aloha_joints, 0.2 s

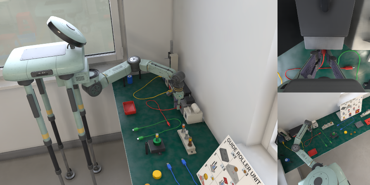R joints -28 100 94 79 -100 -87 -52, 811 -125 53, 0 0 -100, 2 -100 0, 12. Torso joints 611. Base. Camera 322 -1508 1175, 12 82 -56, 98 -19 -6
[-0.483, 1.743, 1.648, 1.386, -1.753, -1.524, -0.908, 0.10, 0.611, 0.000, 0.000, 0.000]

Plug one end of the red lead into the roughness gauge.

[-0.482, 1.743, 1.647, 1.385, -1.754, -1.525, -0.908, 0.28, 0.611, 0.000, 0.000, 0.000]
